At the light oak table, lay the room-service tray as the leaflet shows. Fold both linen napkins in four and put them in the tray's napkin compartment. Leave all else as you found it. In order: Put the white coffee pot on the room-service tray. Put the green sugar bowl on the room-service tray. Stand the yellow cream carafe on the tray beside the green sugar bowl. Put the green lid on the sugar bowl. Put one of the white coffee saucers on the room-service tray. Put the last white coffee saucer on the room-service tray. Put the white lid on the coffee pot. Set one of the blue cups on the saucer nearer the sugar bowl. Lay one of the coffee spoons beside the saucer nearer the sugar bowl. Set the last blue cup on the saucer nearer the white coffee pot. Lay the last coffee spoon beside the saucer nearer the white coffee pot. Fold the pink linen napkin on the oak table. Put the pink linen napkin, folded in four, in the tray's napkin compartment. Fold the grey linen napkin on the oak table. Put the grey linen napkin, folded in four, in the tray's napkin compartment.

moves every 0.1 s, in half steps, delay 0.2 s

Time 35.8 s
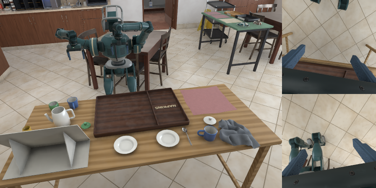C533 R350664641500600501400500490110e304622698 L449648626500600500599500510110e508607670

hold
R500496500 L500496500
R500484500e500484500 L500484500e500484500
R500466500e500466500 L500466500e500466500
R500454500e500456500 L500454500e500456500
R500446500e503452501 L500446500e496454501
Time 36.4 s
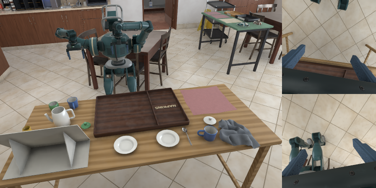C533 R350662641500600501400500490110e304621698 L449645626500600500599500510110e508606670

R500452500e503454501 L500452500e498456501
R500458500e500458500 L500458500e500458500
R500460500e500460500 L500460500e502460499
R500460500e500460500 L500460500e500460500
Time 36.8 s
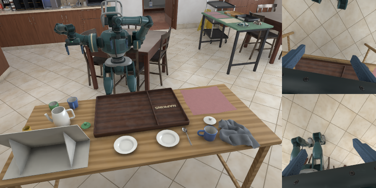C533 R350651641500600501400500490110e304611699 L449634626500600500600500510110e507596670

R500462500e500460500 L500462500e500460500
R500464500e500462500 L500462500e502460499
R500470500e497464499 L500470500e504462499
R500484500e497478499 L500486500e504476499
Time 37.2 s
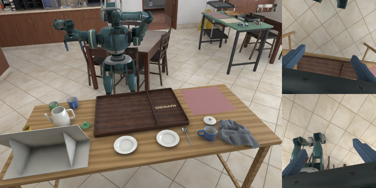C533 R350642641500600501400500490110e304602699 L449626626500600500600500510110e508588670

hold
hold
hold
hold
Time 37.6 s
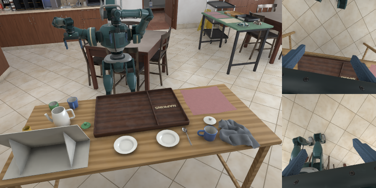C533 R350639641500600501400500490110e304597698 L449623626500600500599500510110e508582670

hold
R500500500 B503501500
B510502501
B519504502
B527506502
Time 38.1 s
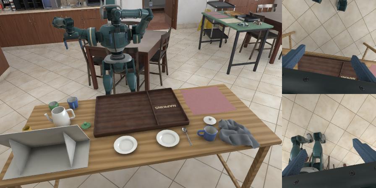C533 R350639640500600501400500490110e304597698 L449623625500600499599500510110e508582669

B535508502
B542509503
B549510504
B554511505
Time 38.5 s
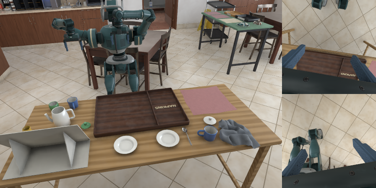C533 R355639627500600501401500490110e308598687 L454623613500600499599500511110e512582659

B559513505
B563514505
B566515505
B568515505
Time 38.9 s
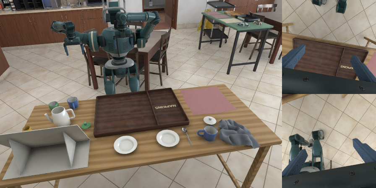C533 R363639603500600501401500488110e315598663 L463623590500600500599500512110e520582638

B569515505
B569515505
B567514506
B565514506
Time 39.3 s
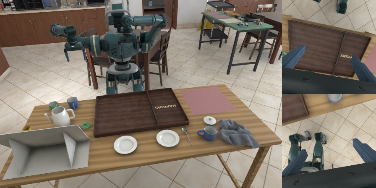C533 R375639573500600501401500487110e326597632 L475623561500600500599500514110e531582611

B562514505
B558513504
B553511504
B547510504
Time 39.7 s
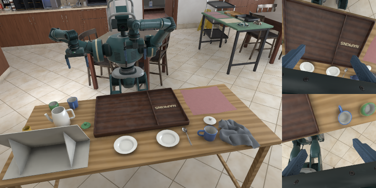C533 R386639544500600501401500485110e336597603 L486623535500600500599500515110e542582585

B540509503
B533507502
B525505502
B517503502
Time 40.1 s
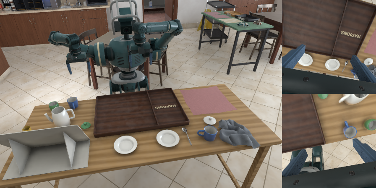C533 R394639525500600501401500484110e344597581 L495623516500600500599500516110e550582566

L499498503 B508502501
hold
hold
hold
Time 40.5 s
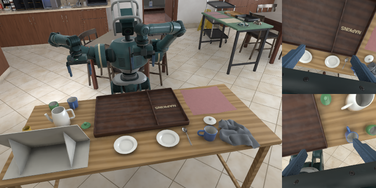C533 R397639519500600501401500484110e348597573 L497623510500600500599500517110e553582558

hold
hold
hold
hold
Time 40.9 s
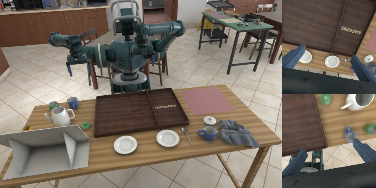C533 R397639519500600501401500484110e347597574 L497623511500600500599500517110e553582559

hold
R496500500500502500500
R490500497498504501500
R485500495497506499500e495504510
R479500495496508500500e494504517
R472500494496512500500e492508518
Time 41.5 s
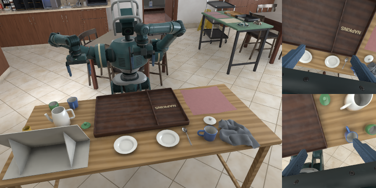C533 R396639519500600500401500486110e347598574 L497623511500600500599500517110e553582559

R467500493495514498500e488514519
R463502493493514498500e487516522
R459504492493516498500e488518524
R454506492493518498500e488522524
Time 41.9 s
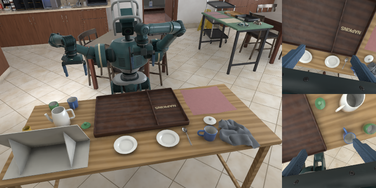C533 R389639517501600496400501495110e345600577 L497623511500600500599500517110e553582559

R452508491492520497500e486526525
R450512491492520497500e485530523
R450516491494518496500e484534521
R452520491494518496500e486536518
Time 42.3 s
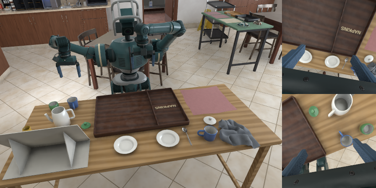C533 R379641515503600491400503508110e342605583 L497623511500600500599500517110e553582559

R454522492494520496500e487536518
R456524491494518496500e488538513
R457528488496516495500e488540509
R462532484497516497500e490540502
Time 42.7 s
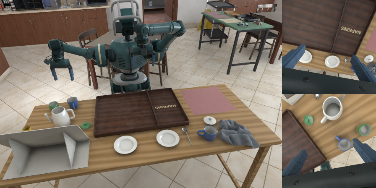C533 R369646514504599486403508522110e339613587 L497623511500600500599500517110e553582559

R468534484497514497500e492540497
R474534482497512497500e493542492
R477534479497510499500e494540485
R483534477498510501500e495536487
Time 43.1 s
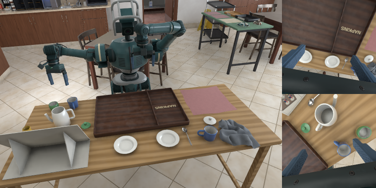C533 R362653510506598482406511532110e337622588 L497623511500600500599500517110e553582559

R486532475498508501500e497530482
R489526476499506503500e498528477
R493524475499504503500e498524477
R494522472498504505500e498520477
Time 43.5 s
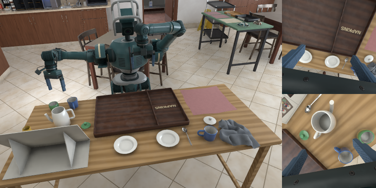C533 R358660505505598481408512538110e336630585 L497623511500600500599500517110e553582559

R496518472498504505500e500514477
R497514475498504507500e500508478
R498510477498502507500e500506478
R498508477498502507500e501506480
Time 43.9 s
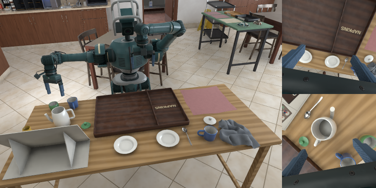C533 R357664499501598479409509540110e336634580 L497623511500600500599500517110e553582559

R496506478498502507500e502502482
R497502480498502507500e503500484
R498500484498502507500e503500486
R497500486498502507500
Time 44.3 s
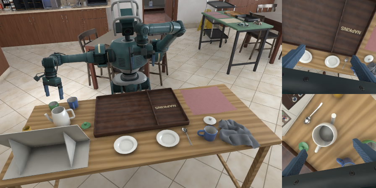C533 R356666495495597478409505541110e337635575 L497623511500600500599500517110e553583559

R496500489498500505500
R497500493498500505500
R498500494
hold
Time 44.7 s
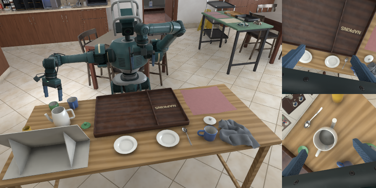C533 R356666492490597477409501542110e337635572 L497623511500600500599500517110e553583559

hold
hold
R504512494507504497500
R508524488516506492500
R513538482521508488500
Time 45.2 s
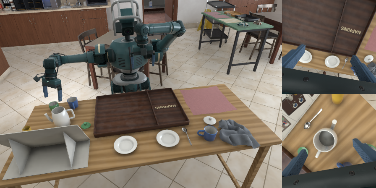C533 R355666491489597477409500542110e337635572 L497623511500600500599500517110e553583559

R514546482525510486500
R511548485522508490500
R509548490514506492500
R505546496
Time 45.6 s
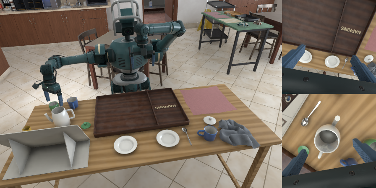C533 R358673488496600492412500548110e340636563 L497623511500600500599500517110e553583559

R501544497504500499500
R500544500
R500544500
R500538500
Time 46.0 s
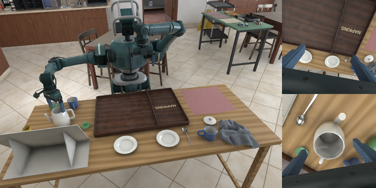C533 R359683487499600499413500550110e341637560 L497623511500600500599500517110e553583559

R500532500
R500524500
R500516500
R500508500
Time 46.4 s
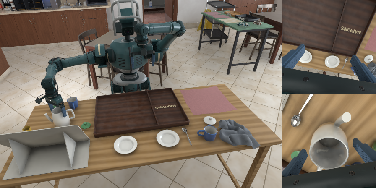C533 R359692487499600500413500550110e341639560 L497623511500600500599500517110e553583559

hold
hold
R500500500500500500492
hold
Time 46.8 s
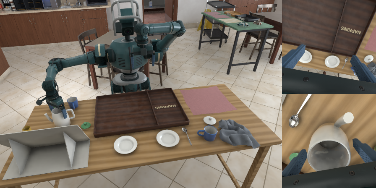C533 R359694487499600500413500550110e341639560 L497623511500600500599500517110e553583559

hold
R500500500500500500492
hold
R500500500500500500492
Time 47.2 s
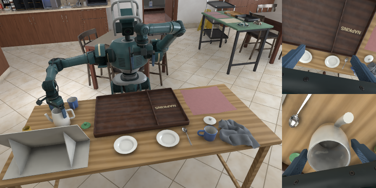C533 R359694487499600500413500550098e341639560 L497623511500600500599500517110e553583559

hold
R500500500500500500492
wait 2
R500488500502502499500 L516502496501492502500
R500476500501504497500 L535506491499484503500
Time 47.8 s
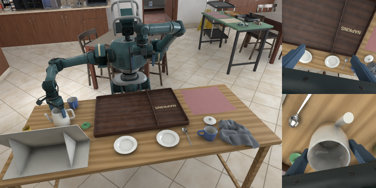C533 R359694487499600500413500550093e341639560 L497623511500600500599500517110e553583559

R504462499499506498500 L553510488499476503500
R504450500500508500500 L565512486500470504500
R506450500500510500500 L571514484500466504500
R507456502500512500500 L575516482500464504500e543512524
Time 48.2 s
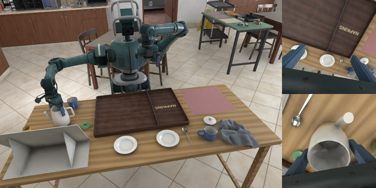C533 R359689487500600500415500553093e341638560 L505624509498600499595502530110e558584560

R507470502500512500500 L573514483498464505500e542510525
R509480501500514500500 L571512484498466505500e538514522
R513488501500518500500 L566514483500466504500e534516517
R515492501499520498500 L564516482500466506500e529516515
